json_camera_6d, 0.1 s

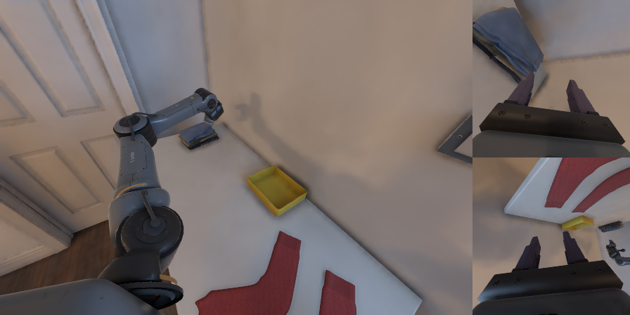R 312 358 234, 10 -5 99, -99 -8 10, 46. L -160 -249 903, -29 -20 94, 27 -96 -12, 66. Base. Head 80 38. Camera 599, 0 -79 -62
{"right": {"position": [0.312, 0.358, 0.234], "rotation": [-0.075, 0.996, 0.057, -0.992, -0.080, 0.101], "gripper": 0.046}, "left": {"position": [-0.160, -0.249, 0.903], "rotation": [-0.919, -0.219, -0.328, 0.270, -0.956, -0.116], "gripper": 0.066}, "base": [0.000, 0.000, 0.000], "head": [1.396, 0.663]}

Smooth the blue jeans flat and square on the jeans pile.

{"right": {"position": [0.312, 0.358, 0.234], "rotation": [-0.074, 0.996, 0.057, -0.992, -0.080, 0.101], "gripper": 0.046}, "left": {"position": [-0.171, -0.253, 0.925], "rotation": [-0.933, -0.137, -0.333, 0.213, -0.956, -0.203], "gripper": 0.071}, "base": [0.000, 0.000, 0.000], "head": [1.396, 0.663]}
